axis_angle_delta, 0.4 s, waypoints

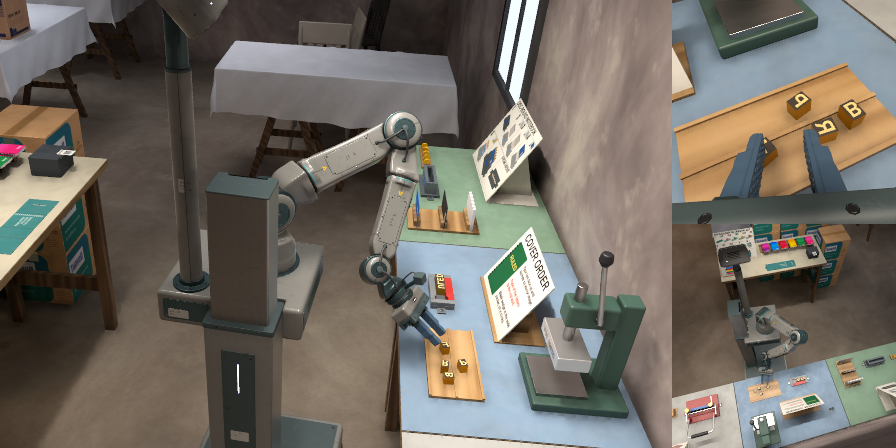R -9 -449 71, -21 -77 -60, -96 26 0, 32. Base. Camera -1305 -347 1107, 86 11 -50, 16 -99 6

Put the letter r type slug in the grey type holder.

position: -5.0 -0.5 -0.9; rotation: 0.02 -0.03 1.00 12.3
base: 0.0 0.0 0.0
